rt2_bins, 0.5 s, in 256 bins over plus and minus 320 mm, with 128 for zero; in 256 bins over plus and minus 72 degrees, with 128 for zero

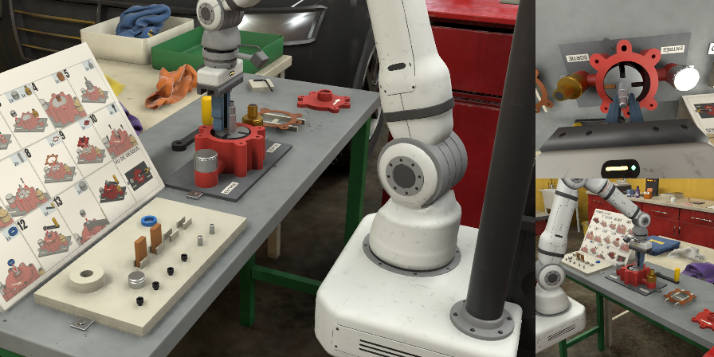R 485 -120 70, 1 0 -100, -1 100 0, 13. Camera -94 989 558, 35 -83 -44, -92 -40 1

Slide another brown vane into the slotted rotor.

0 127 131 146 128 128 142 209
